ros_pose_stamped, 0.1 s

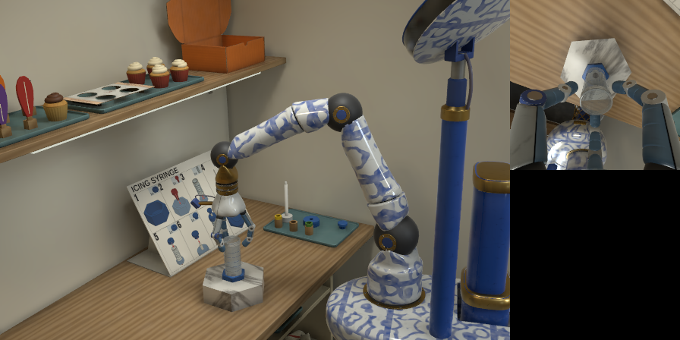R 502 12 166, -1 -1 -100, -35 -94 1, 59, tips 0 -37 146, 33 18 146, -33 19 146. Camera -40 1457 940, 29 -89 -35, -96 -29 -4
pose: {position: {x: 0.5017, y: 0.0116, z: 0.1656}, orientation: {x: 0.984, y: -0.178, z: -0.003, w: 0.003}}
gripper: {position: 0.0589}
thumb: {thumb_x: 0.0000, thumb_y: -0.0372, thumb_z: 0.1463}
index: {index_x: 0.0326, index_y: 0.0183, index_z: 0.1464}
middle: {middle_x: -0.0326, middle_y: 0.0192, middle_z: 0.1463}

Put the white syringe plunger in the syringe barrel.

pose: {position: {x: 0.5011, y: 0.0084, z: 0.1851}, orientation: {x: 0.984, y: -0.176, z: -0.002, w: 0.005}}
gripper: {position: 0.0588}
thumb: {thumb_x: 0.0000, thumb_y: -0.0369, thumb_z: 0.1463}
index: {index_x: 0.0329, index_y: 0.0179, index_z: 0.1464}
middle: {middle_x: -0.0324, middle_y: 0.0185, middle_z: 0.1463}
